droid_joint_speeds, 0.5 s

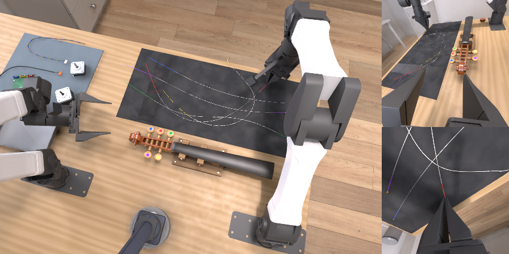R joints 7 46 63 67 93 37, 497 -230 17, 8 -4 -100, 50 86 1, 3. L joints -21 -16 158 42 20 62, 233 181 105, 31 -88 -35, -91 -18 -37, 75. Camera 45 -99 758, 32 9 -94, 25 -97 0

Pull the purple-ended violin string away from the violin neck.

[-0.23, -0.17, 0.24, -0.08, 0.04, 0.47, 1.00, 0.00, 0.00, 0.00, 0.00, 0.00, 0.00, 0.00]
